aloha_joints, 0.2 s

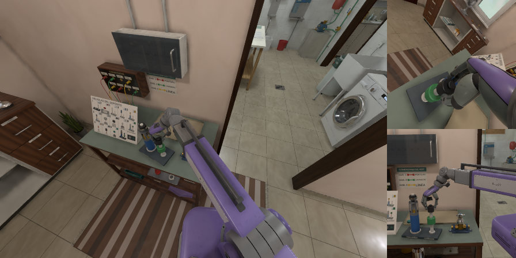R joints -34 92 89 32 -73 -64, 504 430 203, 1 0 -100, -5 100 0, 39, tips 16 17 122, 24 72 123, 6 72 123, -8 31 78, -18 32 70. Torso joints 661. Base. Head 4 49. Camera 34 178 863, 65 4 -76, 7 -100 0
[-0.592, 1.602, 0.089, 0.566, -1.273, -1.110, 0.42, 0.016, 0.017, 0.122, 0.024, 0.072, 0.123, 0.006, 0.072, 0.123, -0.008, 0.031, 0.078, -0.018, 0.032, 0.070, 0.661, 0.000, 0.000, 0.000, 0.068, 0.856]

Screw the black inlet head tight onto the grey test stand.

[-0.595, 1.602, 0.085, 0.555, -1.252, -1.070, 0.23, 0.016, 0.030, 0.120, 0.024, 0.069, 0.122, 0.006, 0.069, 0.121, -0.008, 0.030, 0.074, -0.017, 0.031, 0.067, 0.661, 0.000, 0.000, 0.000, 0.067, 0.856]
